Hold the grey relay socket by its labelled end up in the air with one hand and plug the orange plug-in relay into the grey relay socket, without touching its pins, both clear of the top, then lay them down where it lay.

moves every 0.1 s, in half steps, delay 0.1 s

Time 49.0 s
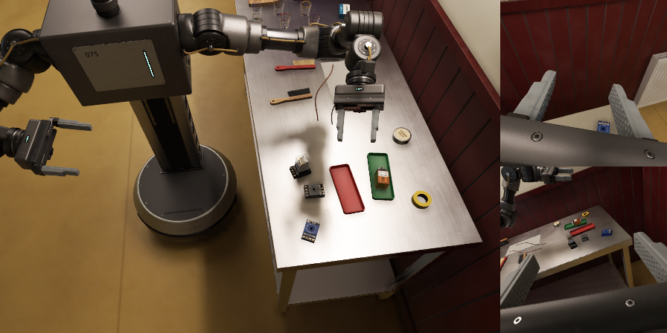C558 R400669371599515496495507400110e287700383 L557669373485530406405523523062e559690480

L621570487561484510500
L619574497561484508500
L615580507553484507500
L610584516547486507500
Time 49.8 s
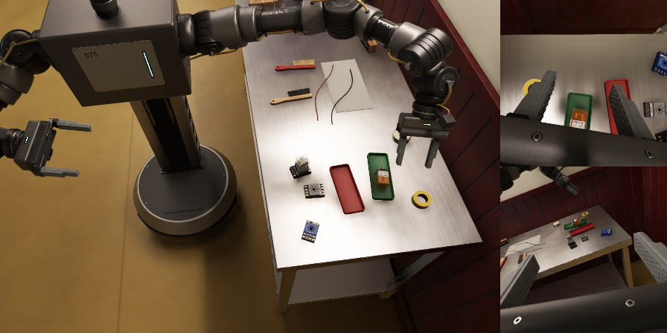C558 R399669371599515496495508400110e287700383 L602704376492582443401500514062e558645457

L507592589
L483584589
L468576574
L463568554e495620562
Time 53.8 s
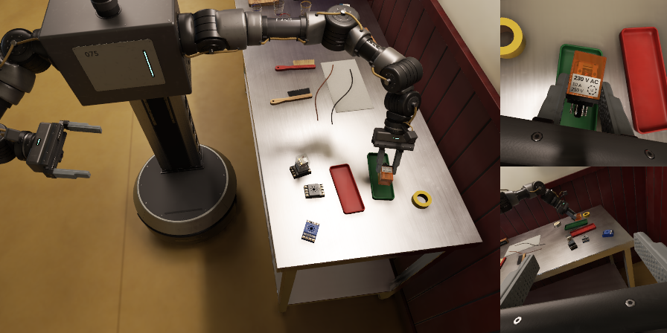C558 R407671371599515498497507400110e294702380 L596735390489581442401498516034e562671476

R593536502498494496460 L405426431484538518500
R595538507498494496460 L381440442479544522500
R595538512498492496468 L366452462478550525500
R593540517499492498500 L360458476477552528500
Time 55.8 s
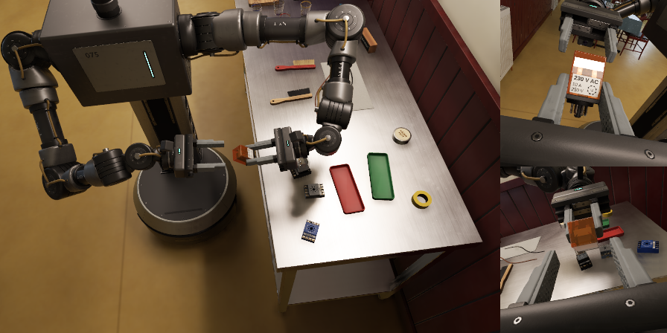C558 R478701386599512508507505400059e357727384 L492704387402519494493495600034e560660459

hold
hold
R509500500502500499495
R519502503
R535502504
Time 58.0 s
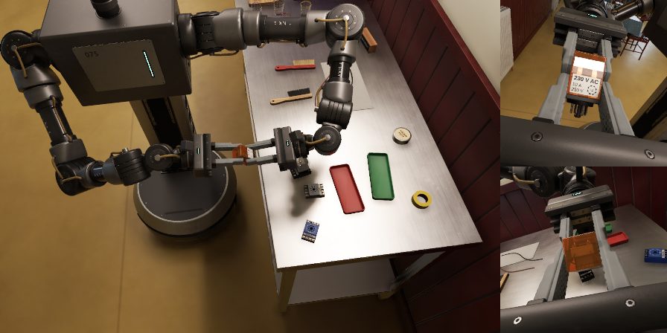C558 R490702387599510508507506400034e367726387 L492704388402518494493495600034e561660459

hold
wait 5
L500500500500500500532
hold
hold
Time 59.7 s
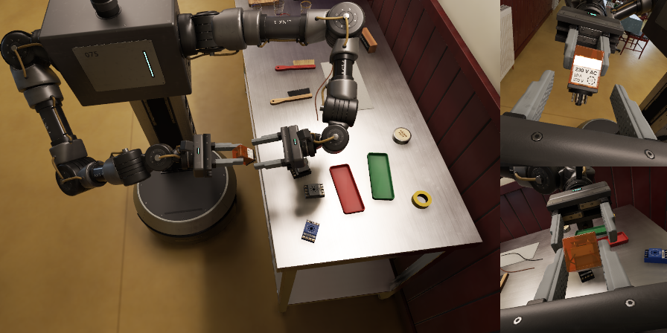C558 R490702387599510508507505400034e367726387 L499703388402520494493495600066e561659461

R478496499 L618524495502502460500
R453490493499500503500 L627544491502502446500
R428482486495498509500e449484470 L628562486502502437500
R424476486489496525500 L620574483502504436500
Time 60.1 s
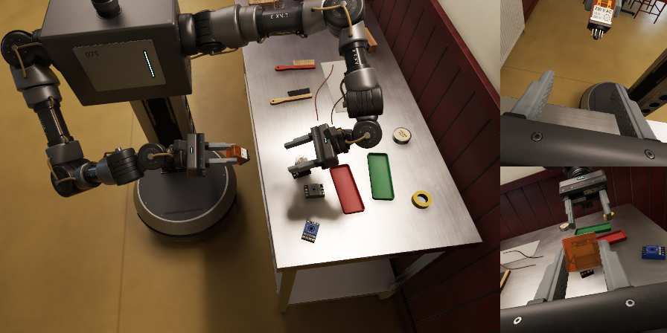C558 R486701387599511508507505400034e363726386 L520708387409542494492497600066e558646456

R438480484480496548500 L612582480501504440500
R457484478472496565500 L591584483502502451500
R467486471469496571500 L569580488501502464500
R475486469472498565500e540292458 L541564494499502478500
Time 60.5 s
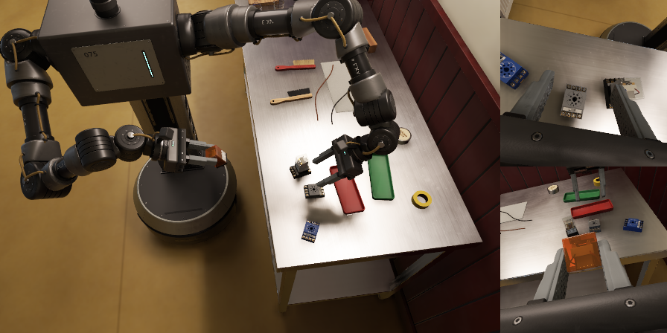C558 R472697383589545506510493401034e359704371 L544725383435575496493499600066e550636440

R482484471478498554500e536304482 L519546498500500489500
R488484473483498541500e526342499 L504526500
R495486478488500527500e526392510
R498492486494500516500e518442510 L500502500
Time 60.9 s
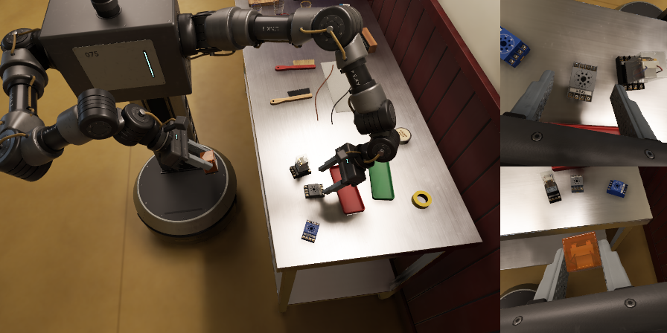C558 R469694377568573499516484403034e365666366 L548734382440580496494500600066e550640435

hold
hold
hold
hold
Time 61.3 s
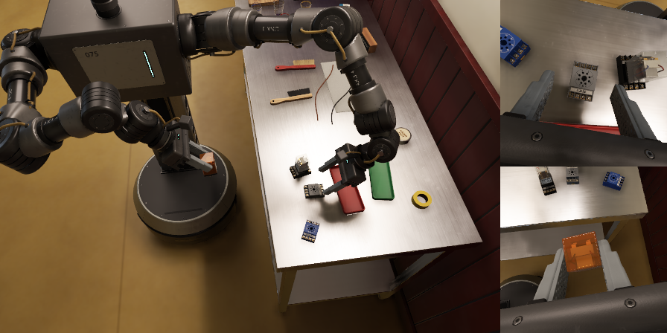C558 R469694376565576498517483403034e367659367 L548734382440580496494500600066e550640435

L498500501
hold
R502500499
hold
hold
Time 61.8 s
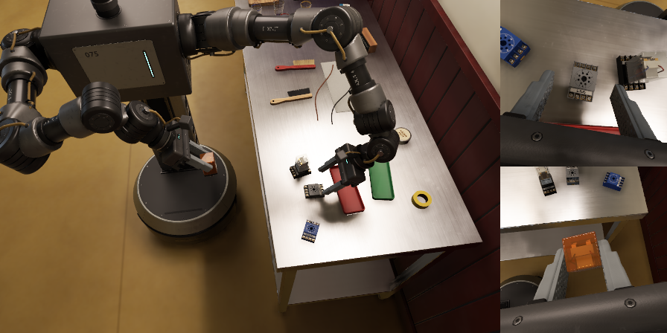C558 R469694376565576498517483403034e367659367 L548734382440580496494500600066e550640435

hold
L498508501500500500493
L498518501
L497534503
L495546504
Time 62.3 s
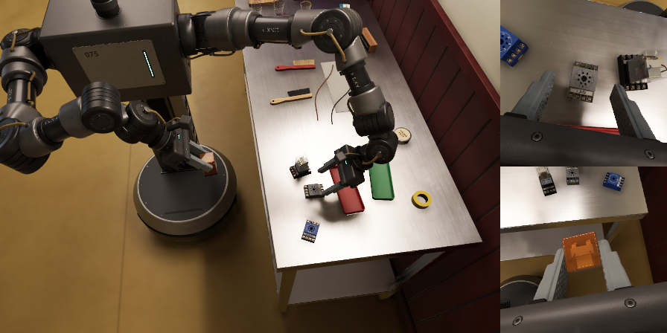C558 R469694376565576498517483403034e368659367 L547736382440580496494500600059e550641434

L494554507e510538498
L495550504
L497542503
L498532501
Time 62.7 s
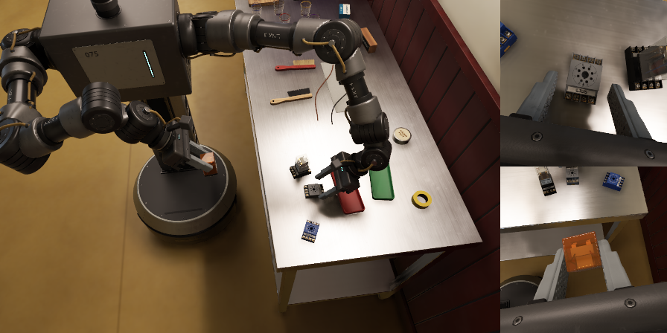C558 R469694376565576498517483403034e368659367 L546747383440580497494500600059e551648433

L497522499
L497514499
L498508501
hold
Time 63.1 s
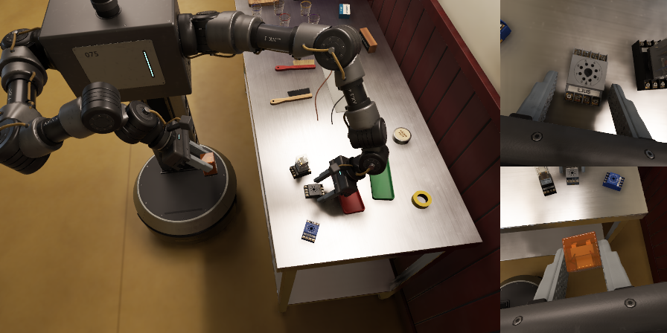C558 R469694376565576498517483403034e368659367 L546751383440580496494500600059e551652432

hold
L500498500500500500460
L500498500500500500460
L500498500500500500460
L498500501499500498460
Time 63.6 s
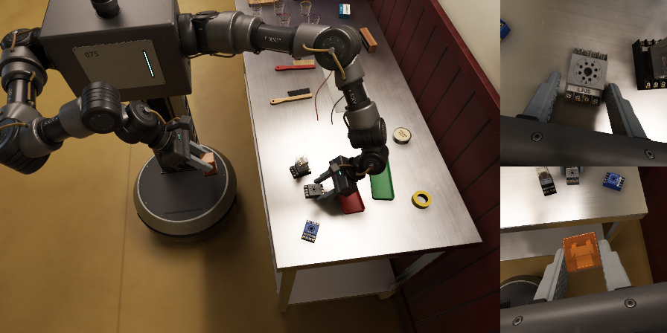C558 R469694376565576498517483403034e368659367 L546751383440580496494500600045e552652432

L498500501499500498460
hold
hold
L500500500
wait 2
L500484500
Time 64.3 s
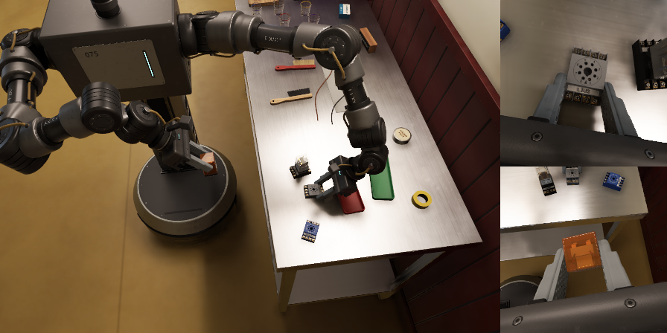C558 R469694376565576498517483403034e368659367 L546751383440580496494500600039e552652432

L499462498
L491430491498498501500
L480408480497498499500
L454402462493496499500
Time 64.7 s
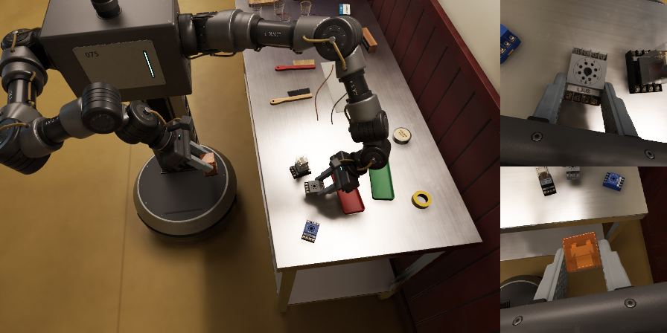C558 R469694376565576498517484403034e368659367 L545742382440580495492501600040e551646434

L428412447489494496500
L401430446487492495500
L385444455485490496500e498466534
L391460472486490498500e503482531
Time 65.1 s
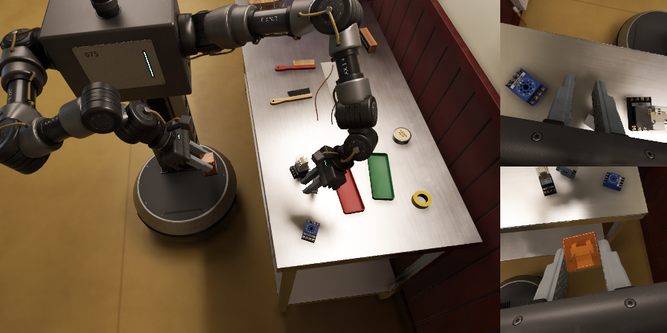C558 R469694376565576498517483403034e368659367 L533727374443581488489507599022e549634439

L436478489e504492518
hold
hold
hold
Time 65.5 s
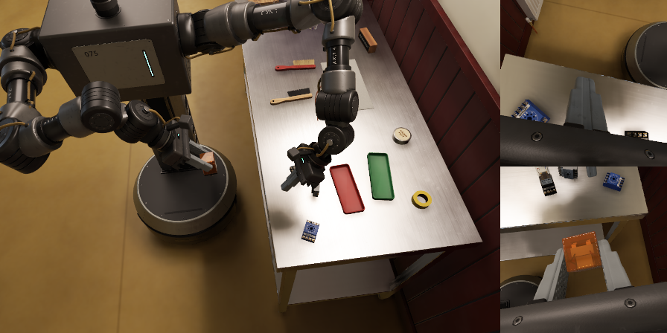C558 R469694376565576498517483403034e368659367 L518722370445581480485514598000e549631443

L510502507502502495540
L521502517503504488540
L537506527504510474540
L549510535508516464540
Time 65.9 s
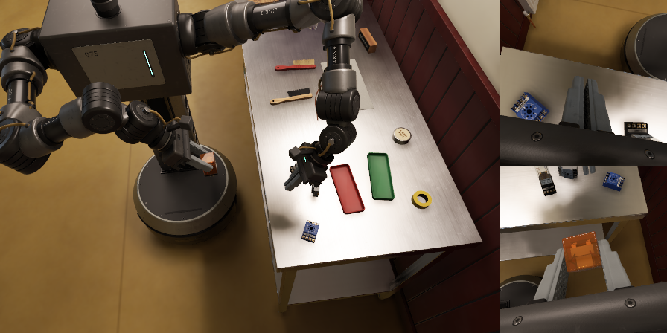C558 R469694376565576498517483403034e368659367 L520722372447583482487513598003e548629443

L561514543511520451540
L568516544512522444540
L568516544511522442528e450452463
L565518541511520447500e467474471
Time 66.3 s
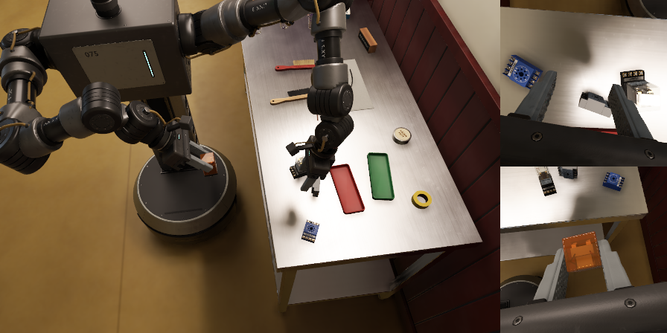C558 R469694376565576498517483403034e368659367 L534725380478597493505508600068e540618438

L553526535510516458500e491500480
L541534528507512471500e504518485
L524534515504506485500e508520490
L509526505e507516490
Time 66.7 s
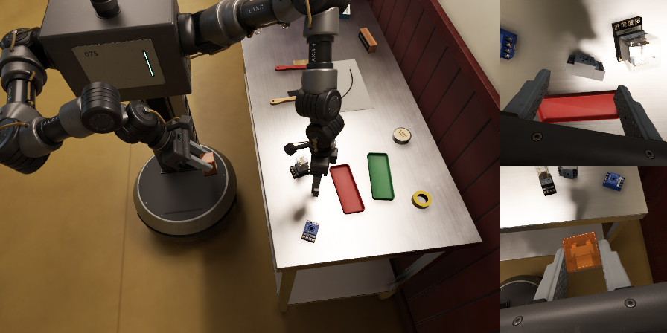C558 R469694376565576498517483403034e368659367 L544731387504600499517500599074e537617434

hold
L497502499
L498500501
hold
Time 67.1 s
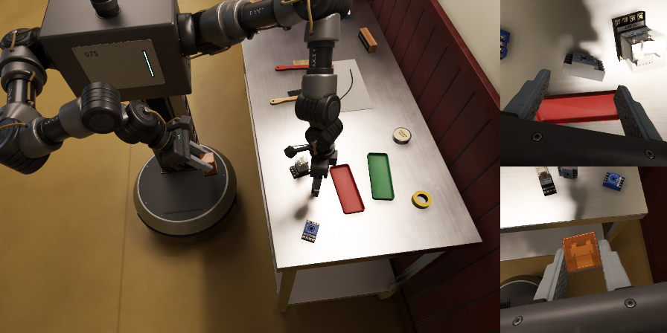C558 R469694376565576498517483403034e368659367 L544733387505600500517500599074e538619432

hold
L500510500
L503522501
L503538501499500498500
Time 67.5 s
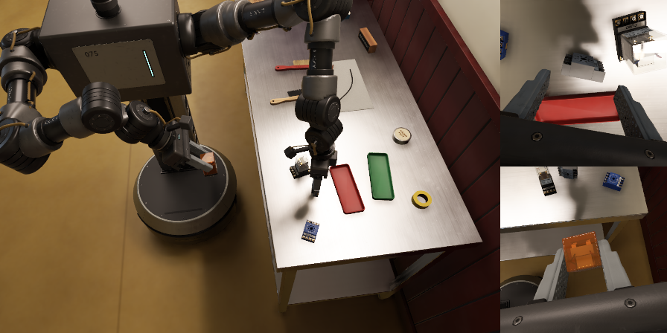C558 R469694376565576498517483403034e368659367 L544735387505600500517500599074e538619432

L504548500
L503550501500498500500
L502542499
L500528500
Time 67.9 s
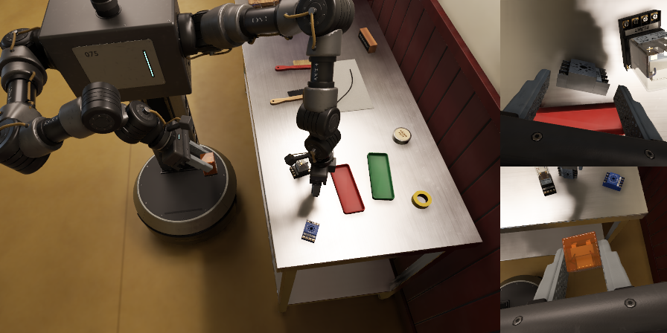C558 R469694376565576498517483403034e368659367 L545744387505600500516499599074e540625428

L498516501
L498506501
hold
L500500500
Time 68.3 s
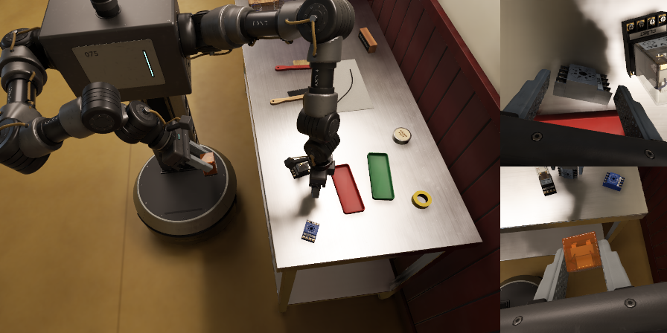C558 R469694376565576498517483403034e368659367 L545747387505600500516500599074e540628427

L500500500500500500497
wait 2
L500500500500500500497
hold
L500500500499500498497
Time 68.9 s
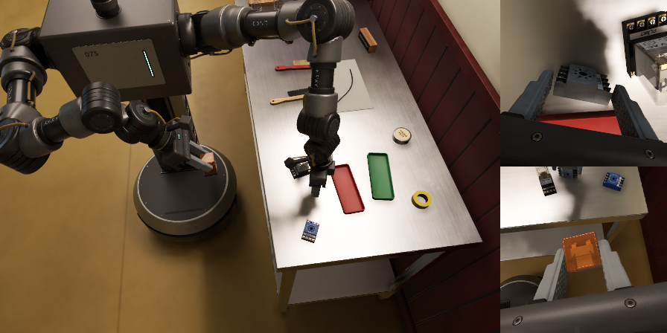C558 R469694376565576498517483403034e368659367 L545747387505600500516500599068e540628427

hold
L498498501500500500497
hold
L500498500500500500497
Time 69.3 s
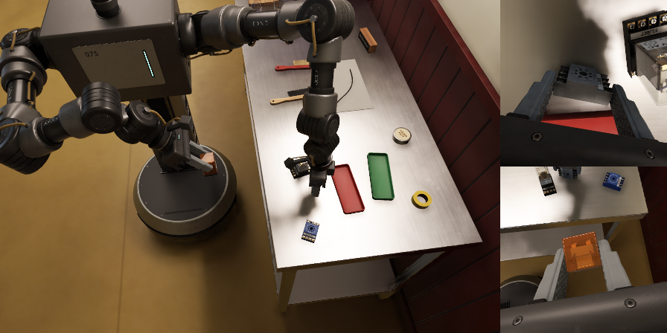C558 R469694376565576498517483403034e368659367 L545747387506600499516500599062e540628427

L500500500
L500500500500500500497
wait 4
L503488501
L511474504
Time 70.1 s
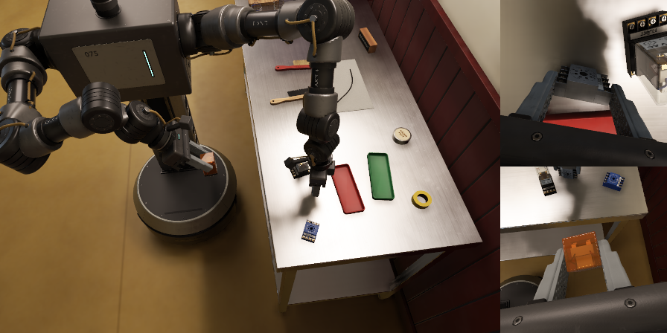C558 R469694376565576498517483403034e368659367 L545747387506600499516500599059e540628427

L520454511
L528442523499500503500
L531444550500498511500
L530458576501496522500
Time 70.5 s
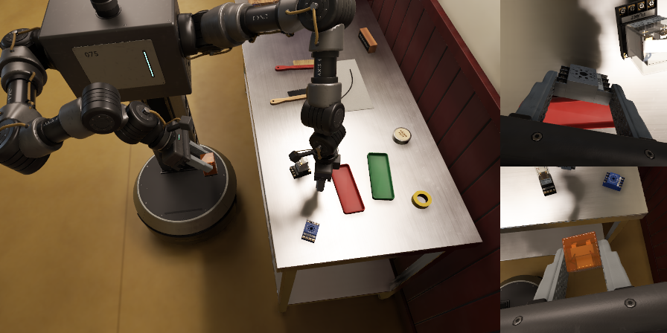C558 R469694376565576498517484403034e368659367 L549739389505600499516500599059e541623433

L523478595504492542500
L512494600505490559500
L502506598505488570500e543550580
L495512590504488573500e532550547
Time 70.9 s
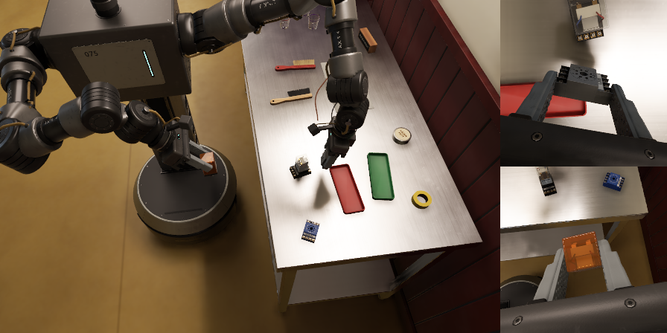C558 R469694376565576498517483403034e368659367 L554734406479598500511502599059e549624453

L489518582505488568500e526552519
L485524575504488562500e525558506
L477534556503490551500e524564505
L473540538504494538500e522566499
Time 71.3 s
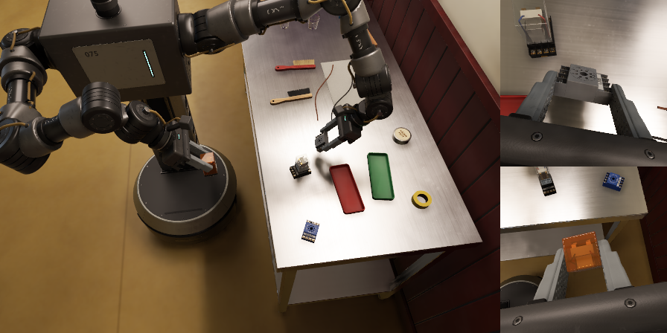C558 R469694376565576498517483403034e368659367 L552737423436577499501502600059e555635459

L471540518503496525500e515554495
L474534505500498515500e510540498
L480524500501498506500e505522496
L487516499e502512495
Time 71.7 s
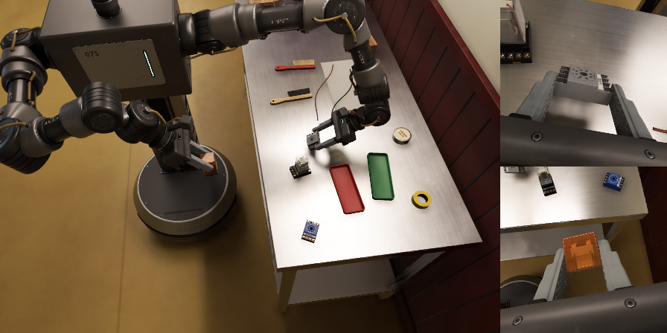C558 R469694376565576498517483403034e368659367 L548744428422563498498500600059e558646459

L496512500e501508493
L504512498e501510493
L508512499e501510493
L509514500e502514490
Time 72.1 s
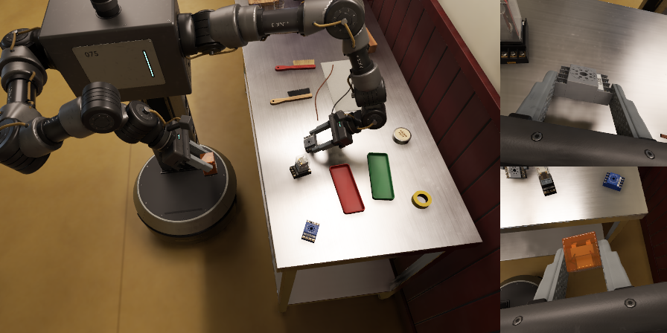C558 R469694376565576498517483403034e368659367 L546748428421562498497500600060e559648458

L509516500
L509516500
L504514500
L503512501
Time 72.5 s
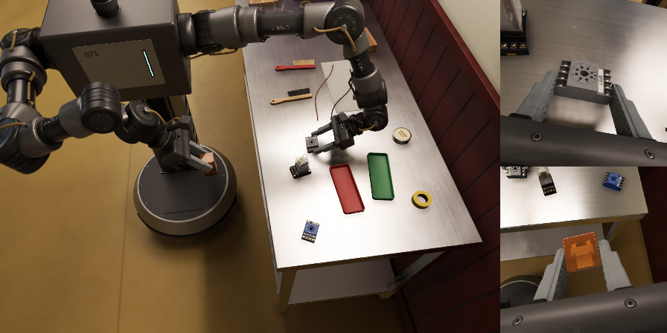C558 R469694376565576498517483403034e368659367 L547750428421561498498500600060e559651456

hold
hold
hold
L500500500500500500500
hold
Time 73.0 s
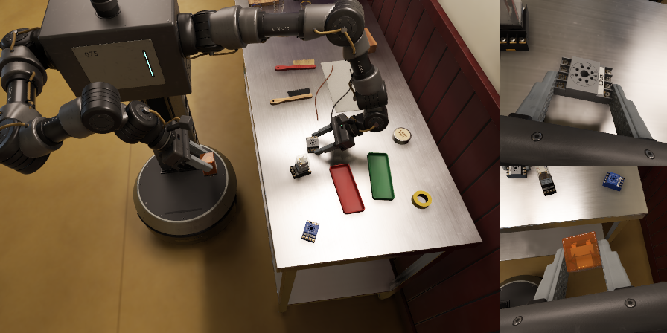C558 R469694376565576498517483403034e368659367 L548751428421561498497500600060e559652456

hold
hold
L500500500500500500500
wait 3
L500500500500500500516
L500500500499500498500
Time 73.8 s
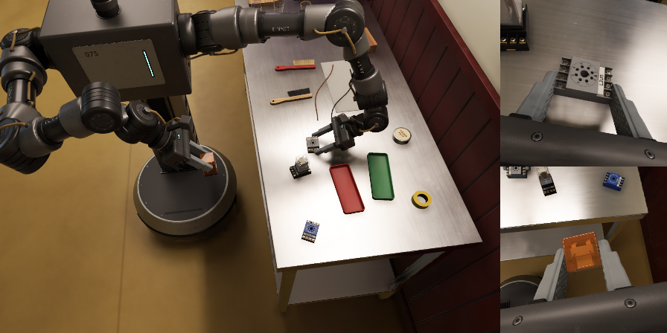C558 R469694376565576498517483403034e368659367 L548751428421561498497500600059e559652456

hold
hold
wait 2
L498498501
L498486501
